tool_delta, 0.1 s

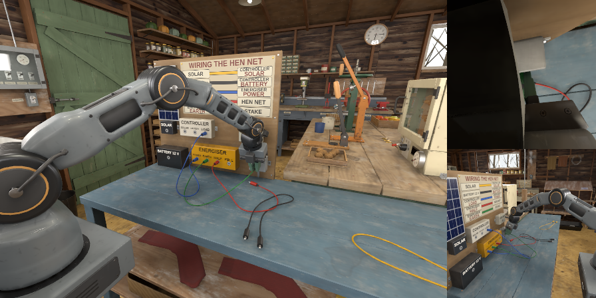R 123 302 794, 18 92 35, 90 0 -44, 12. Base. Camera 375, 0 28 96, 100 1 0

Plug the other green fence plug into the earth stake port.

R499500500500500500515 B500500500
